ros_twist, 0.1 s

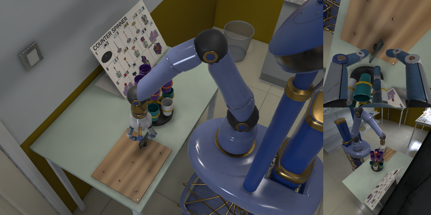R 400 155 91, 1 0 -100, 100 2 1, 46, tips 0 -31 147, 27 16 146, -27 16 147. Base. Camera -34 688 1156, 32 -52 -79, -86 -50 -2

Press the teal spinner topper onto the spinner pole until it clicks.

twist: {linear: {x: -0.002, y: -0.006, z: -0.085}, angular: {x: 0.00, y: 0.00, z: 0.00}}
gripper: {position: 0.037}
thumb: {thumb_x: 0.000, thumb_y: 0.000, thumb_z: 0.000}
index: {index_x: 0.000, index_y: 0.000, index_z: 0.000}
middle: {middle_x: 0.000, middle_y: 0.000, middle_z: 0.000}
cmd_vel: {linear: {x: 0.000, y: 0.000}, angular: {z: 0.00}}
